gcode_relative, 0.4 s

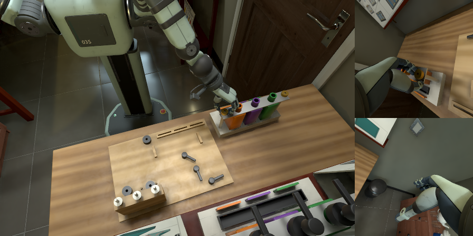R 476 -330 1238, 1 1 -100, 96 -29 0, 81, tips 13 -10 103, 18 89 104, 3 90 105, -11 90 102. L 405 452 933, 0 0 -100, -35 -94 0, 28, tips 13 -24 104, 20 -65 105, 5 -65 105, -8 -34 55. Base. Camera 813 276 1536, -54 1 -84, 7 100 -3

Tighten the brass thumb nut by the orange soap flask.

T1 G91 G1 X-0.2 Y0.4 Z0.2
T2 G91 G1 X-0.5 Y0.4 Z-0.2 A-0.1 B0.0 C0.2 S3.5
T2 M100 (thumb) 1.1 -10.6 -2.0
T2 M100 (index) -0.4 5.6 -0.6
T2 M100 (middle) 0.0 6.4 -1.7
T2 M100 (ring) 0.0 -0.1 -3.4
